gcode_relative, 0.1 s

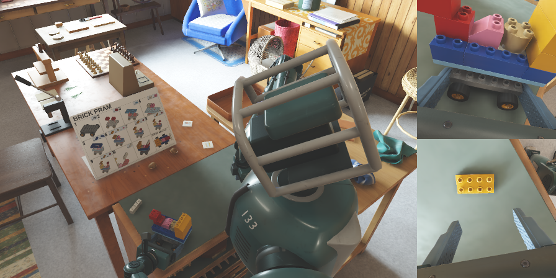R 110 -442 82, 1 0 -100, -29 96 0, 75. L 368 -193 39, -31 -84 -44, -94 34 1, 95. Base. Camera 169 450 1055, 6 -77 -64, -100 -7 -1

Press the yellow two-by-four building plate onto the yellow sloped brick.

T1 G91 G1 X-9.4 Y-7.0 Z-7.2 A0.1 B0.0 C-3.1 S74.9
T2 G91 G1 X0.0 Y0.0 Z0.0 A0.0 B0.0 C0.0 S83.0
